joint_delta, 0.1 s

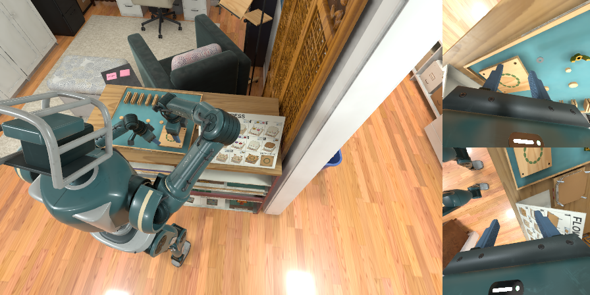R joints 138 25 -129 116 -61 62 -27, 394 -105 1143, 11 -2 -99, 99 14 10, 75. L joints 25 25 -40 115 35 -96 22, 424 98 933, 25 -21 -95, 47 88 -7, 54. Torso joints 496. Base. Camera -80 -468 1952, 49 18 -85, 36 -93 1

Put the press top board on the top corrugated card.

R445467494480448462679495 L511498466501480478485500 B500500500
